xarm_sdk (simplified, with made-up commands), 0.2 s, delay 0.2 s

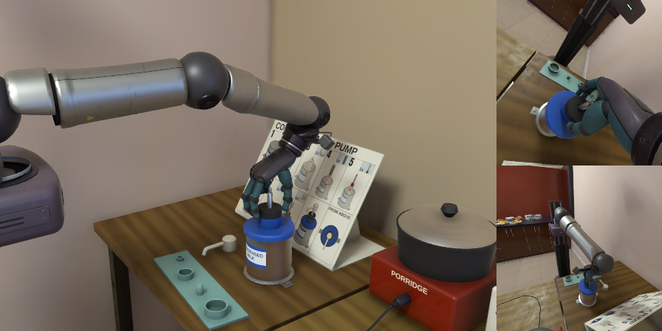R 616 3 165, 0 0 -100, -98 18 0, 63, tips 15 8 124, 24 85 126, 6 86 125, -10 40 66, -22 39 59. Base. Camera -54 -857 644, 55 77 -33, 81 -58 0
arm.set_servo_cartesian([616.5, 2.6, 165.4, 179.8, 0.0, -100.2])
arm.set_gripper_position(555)
arm.move_thumb(15.3, 7.9, 124.1)
arm.move_index(23.8, 85.5, 125.5)
arm.move_middle(5.9, 85.7, 125.2)
arm.move_ring(-9.8, 40.0, 65.9)
arm.move_little(-21.7, 39.2, 59.1)
base.move(0.0, 0.0, 0.0)

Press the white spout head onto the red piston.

arm.set_servo_cartesian([616.3, 2.9, 168.9, 179.8, 0.0, -56.0])
arm.set_gripper_position(601)
arm.move_thumb(15.3, 5.2, 124.1)
arm.move_index(23.8, 88.1, 125.5)
arm.move_middle(5.9, 88.3, 125.2)
arm.move_ring(-9.8, 40.0, 66.1)
arm.move_little(-21.6, 39.2, 59.1)
base.move(0.0, 0.1, 0.0)
